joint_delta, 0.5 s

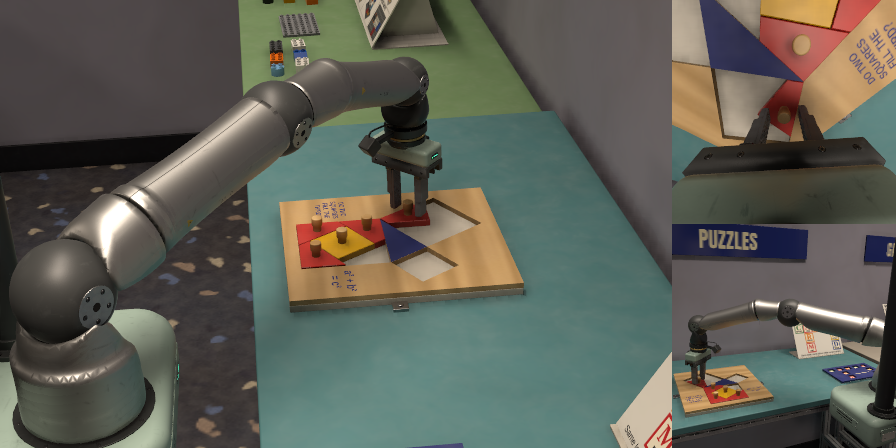R joints -47 74 13 34 -14 70 9, 510 569 31, 3 3 -100, -71 70 0, 40. Torso joints 520. Base. Camera 264 -1077 913, 7 87 -48, 99 -9 -3

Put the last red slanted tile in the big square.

R500498500501500501500460 B500500500
